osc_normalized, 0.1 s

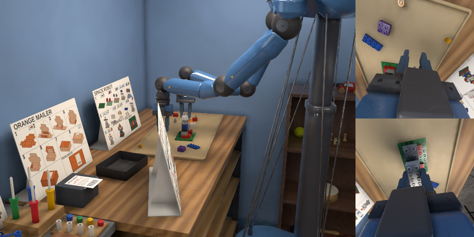R 522 -163 130, 0 0 -100, -100 3 0, 30. L 610 10 105, 0 0 -100, 100 -3 0, 30. Base. Camera 251 1839 706, 15 -95 -28, -99 -15 0

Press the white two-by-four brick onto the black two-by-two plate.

[0.000, 0.000, 0.000, 0.000, 0.000, 0.000, 0.08, 0.000, 0.000, 0.000, 0.000, 0.000, 0.000, 0.37, 0.000, 0.000, 0.000]
